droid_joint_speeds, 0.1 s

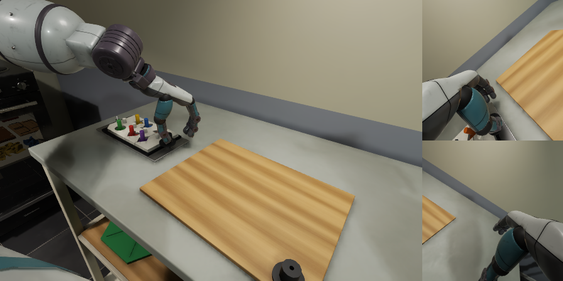R joints 11 67 83 126 80 -115 25, 383 -623 231, 1 1 -100, 94 -34 0, 119, tips 21 -14 152, 30 130 154, 6 130 155. L joints 143 37 -101 120 70 -58 56, 678 -37 55, 0 0 -100, -82 58 0, 50, tips 24 -24 153, 34 -94 154, 9 -94 154. Torso joints 274. Camera 175 -281 362, 83 24 -51, 29 -96 3

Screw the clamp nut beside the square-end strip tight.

[-0.01, -0.04, -0.02, 0.01, -0.02, 0.02, -0.03, 0.00, 0.000, 0.000, 0.000, 0.000, 0.000, 0.000, 0.000, 0.000, 0.000, 0.01, 0.10, -0.05, 0.05, 0.00, 0.04, -0.05, 0.56, -0.013, 0.010, 0.001, 0.000, 0.000, 0.000, 0.000, 0.000, 0.000, 0.015]
